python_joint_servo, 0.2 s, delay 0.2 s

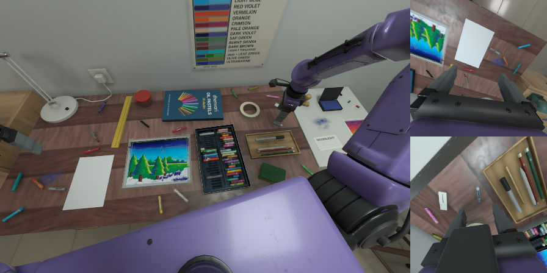R joints 149 31 -20 106 -13 -41 123, 426 -469 81, 0 0 -100, -80 60 1, 62. L joints 157 -13 -39 112 48 -71 -30, 412 419 257, 0 0 -100, 0 100 0, 94. Torso joints 688. Base. Head -17 61. Camera 113 -19 636, 47 -14 -87, -29 -96 0
right.servo_j([2.595, 0.545, -0.350, 1.845, -0.229, -0.724, 2.149])
right.gripper.move(0.062)
left.servo_j([2.744, -0.229, -0.686, 1.959, 0.830, -1.238, -0.516])
left.gripper.move(0.094)
torso.move(0.688)
base.move(0.000, 0.000, 0.000)
head.move(-0.294, 1.063)

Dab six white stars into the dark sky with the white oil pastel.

right.servo_j([2.462, 0.579, -0.344, 1.819, -0.240, -0.590, 2.147])
right.gripper.move(0.027)
head.move(-0.293, 1.062)
